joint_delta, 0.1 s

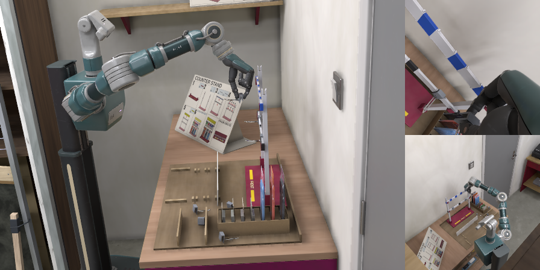R joints 122 29 -104 63 96 -78 9, 676 -160 409, -4 -27 -96, 93 33 -13, 0, tips 16 37 124, 16 59 125, 6 45 63, -10 43 56, -22 42 51. Torso joints 664. Base. Camera 1059 -1730 903, -30 88 -36, 95 29 -8

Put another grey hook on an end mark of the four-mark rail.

R481421495358487481498500t502511497i502489496m500500500r500499500l501499500 B500500500
